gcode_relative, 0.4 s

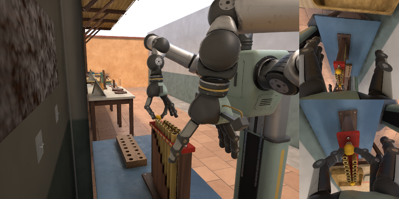R 432 -67 326, -1 14 -99, -100 0 1, 21, tips 0 -20 144, 23 78 145, 0 18 146, -23 78 145. L 476 353 356, -1 -17 -99, 100 -1 -1, 126, tips 0 76 145, 23 -74 147, 0 -74 147, -23 -74 147. Base. Camera 728 721 567, -30 -93 -20, -95 31 0

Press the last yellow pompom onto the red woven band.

T1 G91 G1 X0.2 Y0.4 Z2.7 A0.0 B0.0 C0.0 S22.2
T1 M100 (thumb) 0.0 -7.4 2.2
T1 M100 (middle) 0.0 10.9 3.2
